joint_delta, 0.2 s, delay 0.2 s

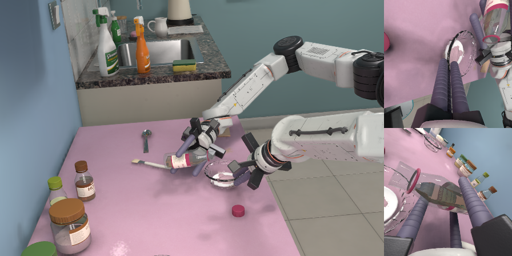R joints 80 89 79 114 21 -21 -18, 626 -307 59, 71 68 -17, 20 5 98, 63. L joints 111 14 66 113 58 32 132, 501 -217 35, 25 -66 -71, 25 -66 71, 9. Torso joints 566. Camera 907 662 615, -28 -87 -40, -94 33 -6

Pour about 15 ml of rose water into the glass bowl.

R504500501501485502455492 L500500500500499500501498
